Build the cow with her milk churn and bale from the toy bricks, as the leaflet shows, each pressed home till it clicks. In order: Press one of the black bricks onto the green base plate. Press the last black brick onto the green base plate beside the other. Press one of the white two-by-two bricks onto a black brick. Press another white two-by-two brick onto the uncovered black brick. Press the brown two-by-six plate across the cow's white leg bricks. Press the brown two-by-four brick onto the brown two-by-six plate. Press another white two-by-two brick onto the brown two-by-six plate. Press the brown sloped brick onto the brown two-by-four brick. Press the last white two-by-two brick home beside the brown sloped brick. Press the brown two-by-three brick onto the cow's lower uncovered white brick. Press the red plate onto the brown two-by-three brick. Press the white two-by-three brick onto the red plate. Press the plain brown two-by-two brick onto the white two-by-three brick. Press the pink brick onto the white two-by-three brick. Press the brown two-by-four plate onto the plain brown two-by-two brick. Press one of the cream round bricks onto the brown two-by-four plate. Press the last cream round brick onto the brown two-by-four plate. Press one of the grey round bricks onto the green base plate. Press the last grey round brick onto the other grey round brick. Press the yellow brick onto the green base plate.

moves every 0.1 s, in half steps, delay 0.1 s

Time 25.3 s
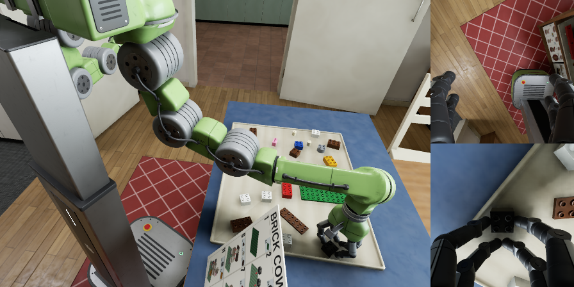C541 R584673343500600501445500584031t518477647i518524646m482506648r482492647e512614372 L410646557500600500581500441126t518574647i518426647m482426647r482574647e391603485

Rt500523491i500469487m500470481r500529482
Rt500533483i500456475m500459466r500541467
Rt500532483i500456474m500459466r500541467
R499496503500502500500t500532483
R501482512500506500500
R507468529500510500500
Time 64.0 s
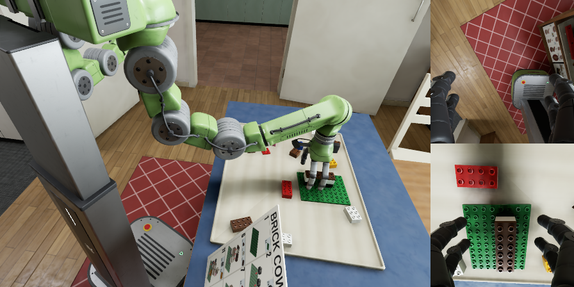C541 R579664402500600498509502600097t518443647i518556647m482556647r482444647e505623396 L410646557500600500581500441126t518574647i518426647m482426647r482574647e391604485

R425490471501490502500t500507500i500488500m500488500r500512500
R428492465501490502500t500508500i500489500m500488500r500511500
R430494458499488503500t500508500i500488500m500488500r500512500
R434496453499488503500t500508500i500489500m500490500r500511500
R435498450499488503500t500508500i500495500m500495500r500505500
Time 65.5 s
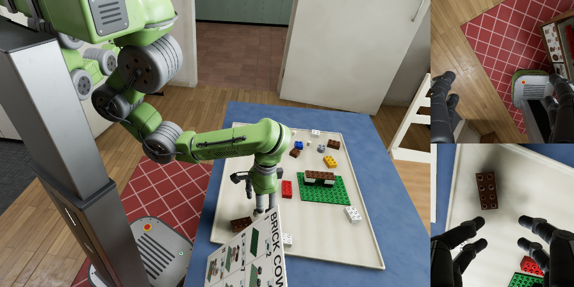C541 R530661367501600500480500598047t518468647i518531646m482531647r482469647e461624392 L410646557500600500581500441126t518574647i518426647m482426647r482574647e391604485

R460524469498494501500
R467528476498496501500
R480528485500496500500
R490524492
R495516496
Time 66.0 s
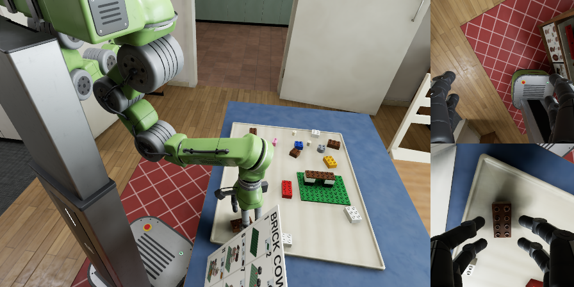C541 R520667360500600501474499597046t518469647i518531646m482531647r482469647e455626396 L410646557500600500581500441126t518574647i518426647m482426647r482574647e391604485

R499508498
hold
hold
R494506499
R492510498
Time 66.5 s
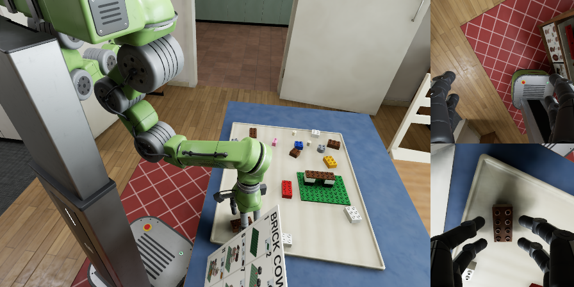C541 R520668360500600500474500597046t518469647i518531646m482531647r482469647e455627396 L410646557500600500581500441126t518574647i518426647m482426647r482574647e391604485

R494518499
R499524498
R499524498
R499522498
R499514498
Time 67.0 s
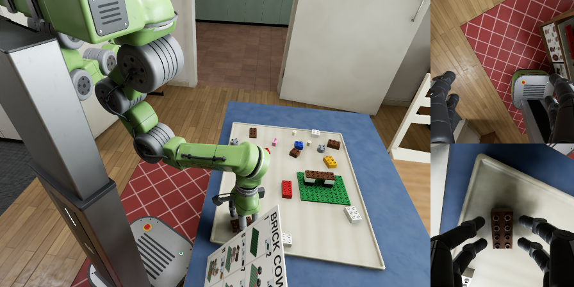C541 R519672360500600500474500597046t518469647i518531646m482531647r482469647e454629397 L410646557500600500581500441126t518574647i518426647m482426647r482574647e391604485

hold
hold
Rt500503500i500498500m500497500r500503500
Rt500505500i500495500m500495500r500505500
Rt500505500m500495500r500505500
Rt500505500i500495500m500495500r500505500
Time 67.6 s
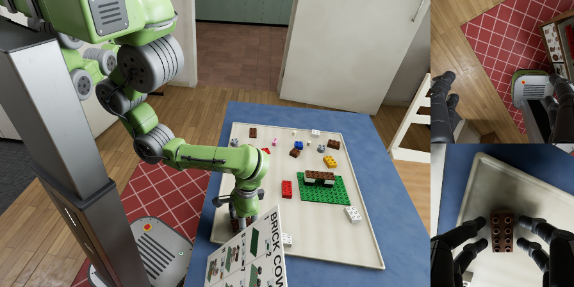C541 R519673360500600500474500597040t518472647i518528646m482528647r482472647e454629397 L410646557500600500581500441126t518574647i518426647m482426647r482574647e391604485

Rt500505500i500495500m500495500r500505500
Rt500505500m500495500r500505500
Rt500505500i500496500m500495500r500505500
Rt501500500i500495500m500499500r500502500
Rt500511496i500483495m500482494r500518494
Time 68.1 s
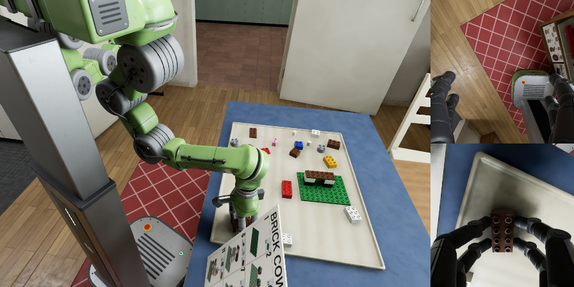C541 R519673360500600500474500597029t518478647i518523647m482522647r482477647e454629397 L410646557500600500581500441126t518574647i518426647m482426647r482574647e391604485

Rt500524489i500467484m500465483r500534483
R502500499t500533482i500456473m500455472r500545472
R508486504500502500500t500532483
R521470513500504500500
R544458528500506500500r500543474
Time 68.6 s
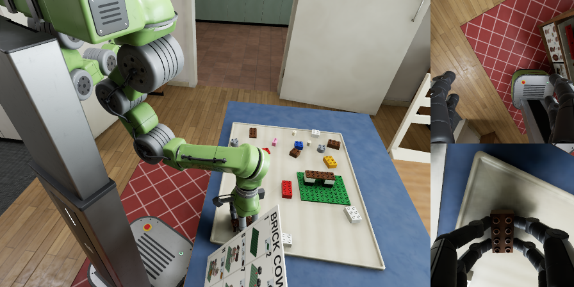C541 R520671361500600500475500597025t519480645i518521646m482520646r482480646e455628396 L410646557500600500581500441126t518574647i518426647m482426647r482574647e391604485

R567454542500510500500
R581458551500514500500
R589464556502516499500
R591468559502516499500
R594472560502514499500
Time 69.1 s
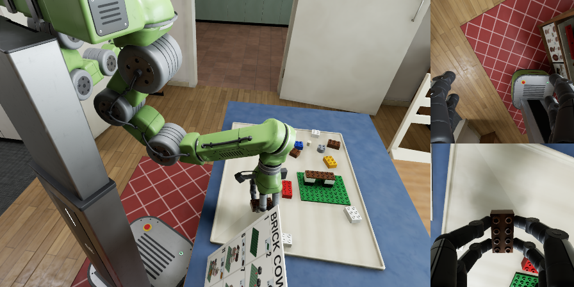C541 R539660373500600500486500599025t519480645i518521646m482520646r482480646e471624390 L410646557500600500581500441126t518574647i518426647m482426647r482574647e391604485

R592476561502514499500
R592480561502516499500
R595484561502516499500
R595488561501516497500
R593496558501516497500
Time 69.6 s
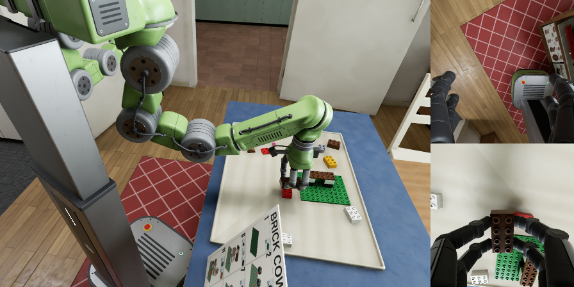C541 R564654389499600500499500600025t519480645i518521646m482520646r482480646e494619392 L410646557500600500581500441126t518574647i518426647m482426647r482574647e391604485

R589502556502514496500
R576510548502512496500
R560518539502510496500
R538526525501508497500
R520528511
